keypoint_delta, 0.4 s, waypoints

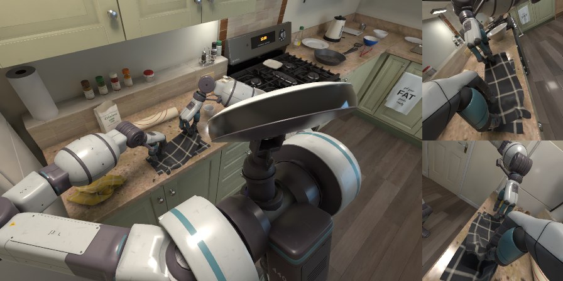R -72 777 848, 0 100 -1, -78 0 -62, 0, tips 21 46 153, 30 62 155, 6 60 152. L -216 809 704, -1 100 0, -42 0 -91, 30, tips 21 -33 154, 30 -84 154, 6 -83 154. Base. Camera 1796, 3 71 71, 100 -4 0

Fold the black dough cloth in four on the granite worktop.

R500500500t505535483i498476488m501494496 L505503503495500498506500503t500500500i500500500m500500500 B500500500
